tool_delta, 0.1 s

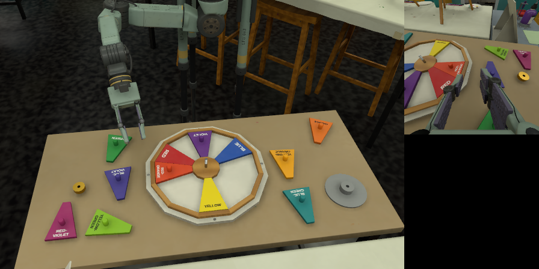R -194 726 703, 26 61 -75, -94 0 -33, 36. Base. Camera 830, 0 72 70, 100 0 0

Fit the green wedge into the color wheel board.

R484525481516498487500
